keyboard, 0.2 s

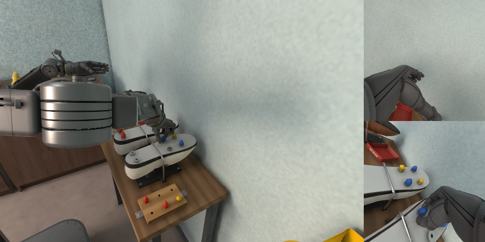R -59 458 605, -1 100 -2, 50 3 87, 11, tips 12 24 104, 13 57 105, 6 38 52, -9 36 47, -18 35 43. L -369 290 900, 93 9 -36, -36 -2 -93, 81, tips 13 10 103, 18 -89 104, 3 -89 105, -11 -90 102, -24 -88 86. Base. Camera 592, 2 53 85, 100 -3 0

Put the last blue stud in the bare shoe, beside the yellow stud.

R> d1 q17 x1 index 0 -1 -1
